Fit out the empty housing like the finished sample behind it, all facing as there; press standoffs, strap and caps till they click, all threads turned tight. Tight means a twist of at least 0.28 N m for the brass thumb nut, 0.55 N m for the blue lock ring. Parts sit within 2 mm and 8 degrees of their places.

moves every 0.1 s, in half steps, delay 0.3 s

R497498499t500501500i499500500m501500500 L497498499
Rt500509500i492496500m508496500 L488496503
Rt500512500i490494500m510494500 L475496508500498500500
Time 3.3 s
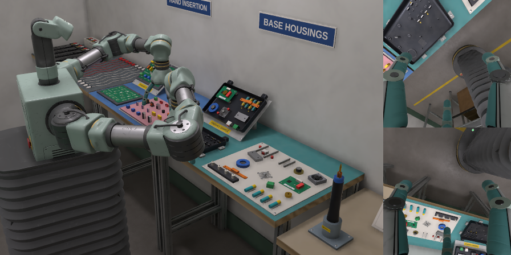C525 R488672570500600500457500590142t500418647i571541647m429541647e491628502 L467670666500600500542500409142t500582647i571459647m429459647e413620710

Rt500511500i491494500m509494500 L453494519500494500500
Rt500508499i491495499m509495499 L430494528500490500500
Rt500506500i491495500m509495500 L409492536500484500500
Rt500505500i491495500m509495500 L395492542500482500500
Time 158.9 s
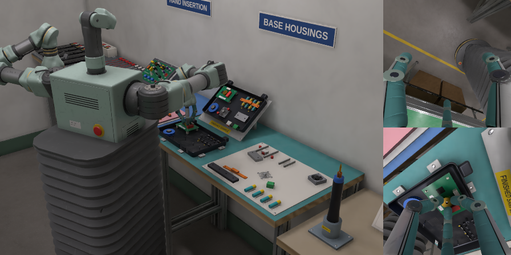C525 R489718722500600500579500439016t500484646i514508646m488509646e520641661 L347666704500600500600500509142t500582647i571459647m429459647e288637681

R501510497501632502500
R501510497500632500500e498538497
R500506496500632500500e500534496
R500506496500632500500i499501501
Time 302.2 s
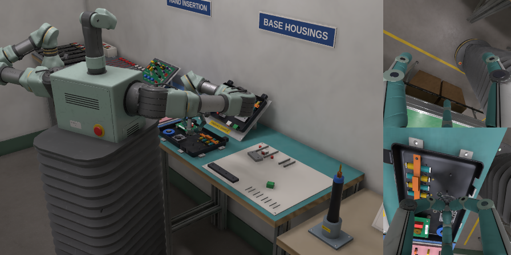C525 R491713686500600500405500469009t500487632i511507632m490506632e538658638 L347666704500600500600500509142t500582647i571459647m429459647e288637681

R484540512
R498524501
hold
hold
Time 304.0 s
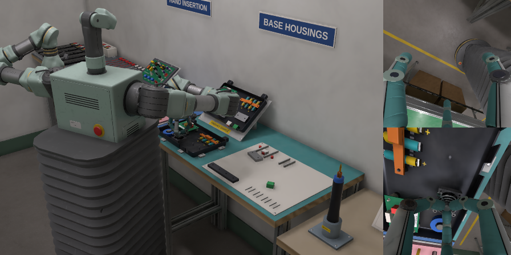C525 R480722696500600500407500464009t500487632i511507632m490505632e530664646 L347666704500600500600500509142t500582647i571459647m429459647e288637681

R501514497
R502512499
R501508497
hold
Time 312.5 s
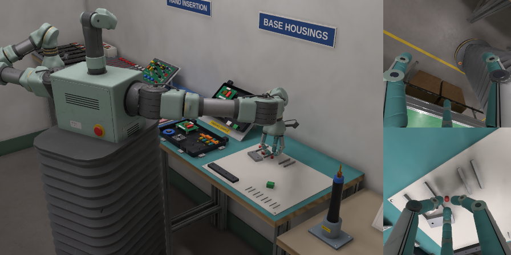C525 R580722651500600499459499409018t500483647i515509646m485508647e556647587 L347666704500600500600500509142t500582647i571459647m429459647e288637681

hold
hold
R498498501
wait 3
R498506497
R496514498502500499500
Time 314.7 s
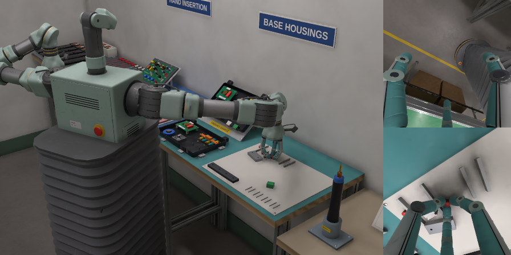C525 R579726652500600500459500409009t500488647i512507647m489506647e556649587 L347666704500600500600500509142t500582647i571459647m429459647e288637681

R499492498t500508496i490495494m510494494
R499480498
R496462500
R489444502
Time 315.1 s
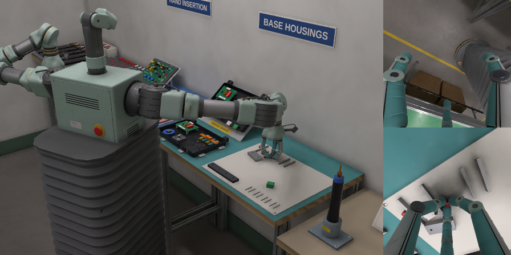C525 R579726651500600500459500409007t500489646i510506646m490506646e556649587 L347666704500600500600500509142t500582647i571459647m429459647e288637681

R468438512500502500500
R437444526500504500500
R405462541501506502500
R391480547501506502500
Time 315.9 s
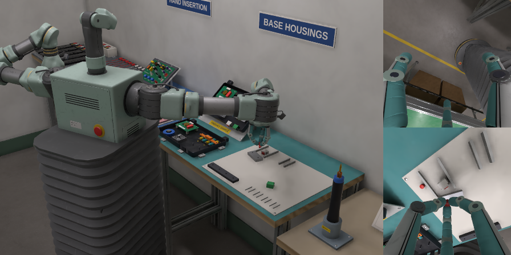C525 R561713659500600501456501410007t500489646i510506646m490506646e556645590 L347666704500600500600500509142t500582647i571459647m429459647e288637681

R384498548499510503500e488508577
R383498547501510502500
R383498547500510500500
R384496548500510500500
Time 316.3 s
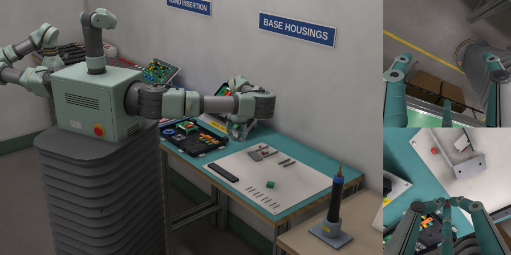C525 R539713669500600500451500413007t500489646i510506646m490506646e555646602 L347665704500600500600500509142t500582647i571459647m429459647e288637681

R384498548501508502500
R384498548501508502500
R384498548501508502500
R384498548500508500500
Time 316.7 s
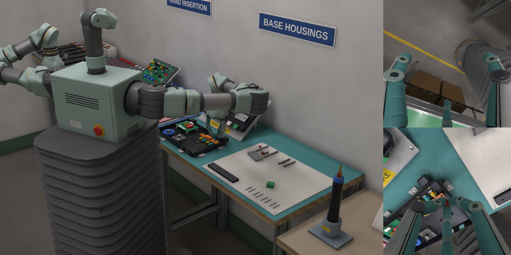C525 R518713678500600500445500416007t500489646i510506646m490506646e550649619 L347666704500600500600500509142t500582647i571459647m429459647e288637681

R385498546500508500500
R386500547500508500500
R393504543501508502500
R404514539
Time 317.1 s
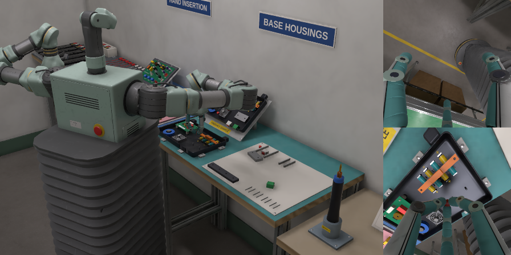C525 R493713689500600500441500419007t500489646i510506646m490506646e541652637 L347666704500600500600500509142t500582647i571459647m429459647e288637681

R430522528501504502500
R462528514500502500500
R488524503
R499514498i490495495m509493494
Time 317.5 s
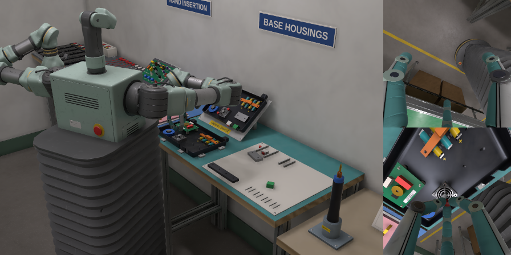C525 R476715696500600500438500422007t500489646i510506646m490506646e529656651 L347666704500600500600500509142t500582647i571459647m429459647e288637681

hold
hold
hold
hold
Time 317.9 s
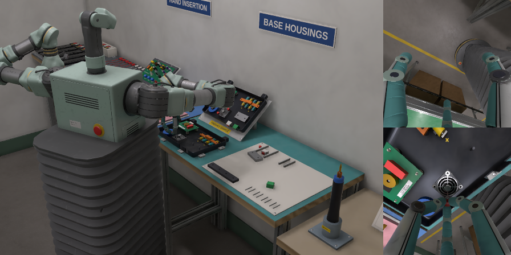C525 R473719698500600500437500422007t500489646i510506646m490505646e527658652 L347666704500600500600500509142t500582647i571459647m429459647e288637681

R501498497
R502498496
hold
hold
hold
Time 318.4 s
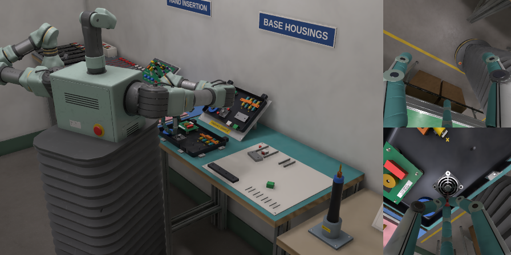C525 R473719698500600500437500422007t500489646i510506646m490505646e527658652 L347666704500600500600500509142t500582647i571459647m429459647e288637681

R501502497
R501508497
R501512497
R501512497
hold
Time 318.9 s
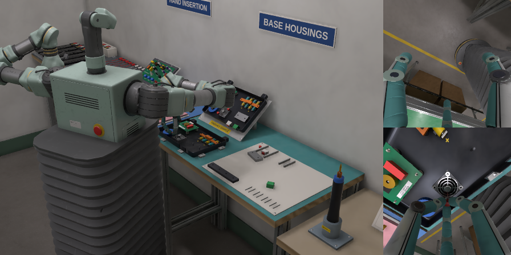C525 R473720697500600500437500422007t500489646i510506646m490505646e527658652 L347666704500600500600500509142t500582647i571459647m429459647e288637681

R501502497
Ri491495495m510495494
hold
hold
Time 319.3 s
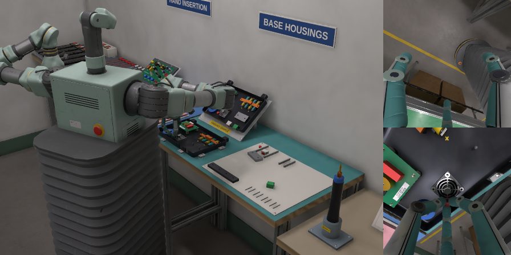C525 R473722697500600500437500422007t500489646i510506646m490505646e527660651 L347666704500600500600500509142t500582647i571459647m429459647e288637681

Rt500504498i495497497m505497497
Rt500499500i499500500m500499500
Rt500498500i501501500m499500500
Rt500497500i502502500m498501500
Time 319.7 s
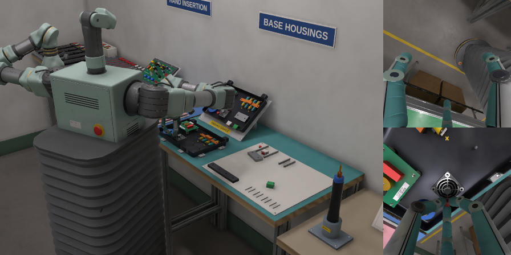C525 R473722697500600500437500422007t500489646i510506646m490505646e527660651 L347666704500600500600500509142t500582647i571459647m429459647e288637681

Ri502502500m498501500
Ri502501500m498501500
Rt500499500i501500500
Rt500498500i501500500m498501500
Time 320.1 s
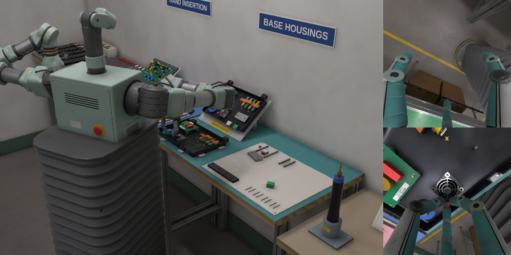C525 R473722697500600500437500422013t500485646i513508646m488506646e527660651 L347666704500600500600500509142t500582647i571459647m429459647e288637681

R499494498m499501500
R499488498
R501480497i501500500
R501476497m499501500
R501480497
R501488497
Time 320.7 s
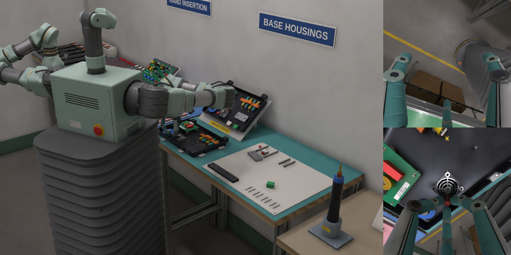C525 R473720697500600500437500422016t500484646i514508646m486508646e527659652 L347666704500600500600500509142t500582647i571459647m429459647e288637681

hold
hold
Rt500503500i497499500m503499500
Rt500504500i496498500m504498500
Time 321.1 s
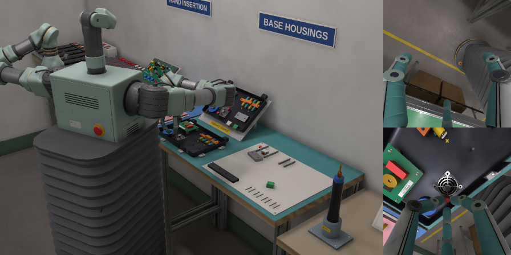C525 R473718697500600500437500422017t500484646i514508646m485508646e527657652 L347666704500600500600500509142t500582647i571459647m429459647e288637681

Rt500504500
Rt500504500i496498500m504498500
Rt500504500i496498500m504498500
R501500497t500504500i496498500m504498500
R501506497t500504500i496498500m504498500
R501512497t500504500i496497500m504498500
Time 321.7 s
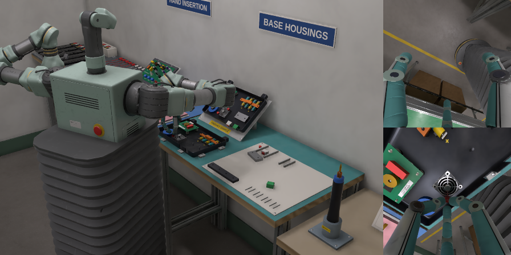C525 R473718697500600500437500422006t500489646i509506646m490506646e527657652 L347666704500600500600500509142t500582647i571459647m429459647e288637681

R501516497t500504500i496497500m504497500
R501518497t500502499i496498498m503498498
R501524497t500506497i492495495m508495495
R501530497t500507496i491495495m509495495
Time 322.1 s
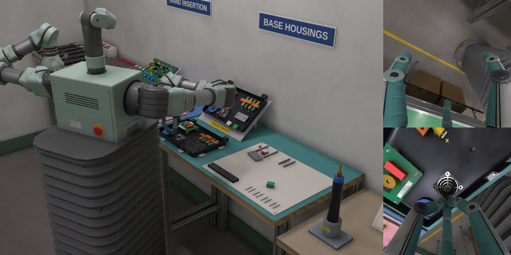C525 R473720697500600500437500422000t500493647i507504647m493504647e527658652 L347666704500600500600500509142t500582647i571459647m429459647e288637681

R502532499t500507497
R502534499
R501536497
R501534497
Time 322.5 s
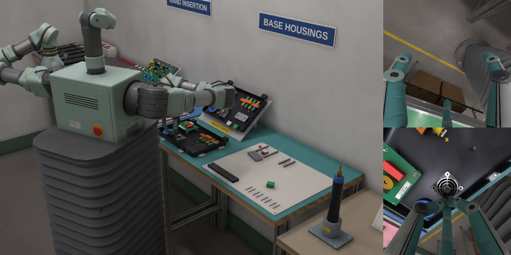C525 R473720697500600500437500422000t500493646i507504646m493504647e527659652 L347665703500600500600500509142t500582647i571459647m429459647e288637681

R502524496
R502514496
R502504496
R501496497
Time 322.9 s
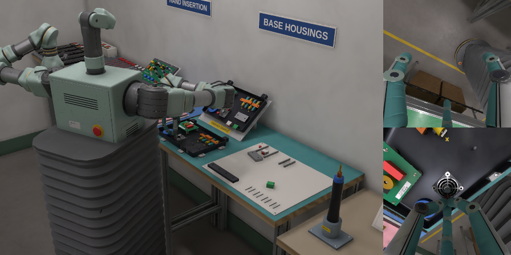C525 R473720697500600500437500422000t500493646i507504646m493504647e527659652 L347666703500600500600500509142t500582647i571459647m429459647e289637681

R501496497
hold
Ri491494495
Rt500507496i490493494m510494494
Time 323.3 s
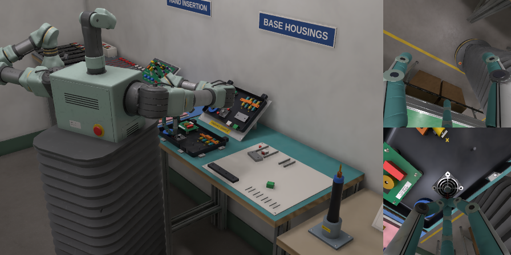C525 R473720697500600499437500422000t500494647i506505647m493504647e527658652 L347666704500600500600500509142t500582647i571459647m429459647e288637681

R501498497t500508495i489493493m511493493
hold
Rt500504497i493496495m506496495
Rt500495499i502501498m498501498
Rt500489501i509504500m492505500
Rt500490501i509505501m491505501
